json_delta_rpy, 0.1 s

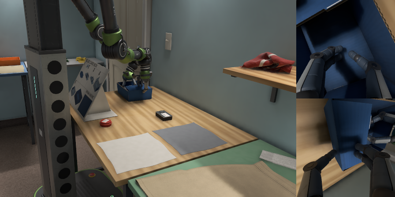R 483 17 83, 17 45 -88, 19 86 48, 44, tips 0 -30 146, 12 32 147, -12 30 147. L 479 151 23, -18 -42 -89, -72 67 -17, 13, tips 0 16 146, 12 -15 146, -12 -15 146. Base. Camera -481 -1243 537, 60 74 -32, 78 -62 3

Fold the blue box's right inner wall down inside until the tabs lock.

{"right": {"position": {"x": 0.7, "y": 0.2, "z": -2.4}, "rotation": {"roll": -1.6, "pitch": 1.1, "yaw": 0.1}, "grip": 0.43}, "left": {"grip": 0.21}}
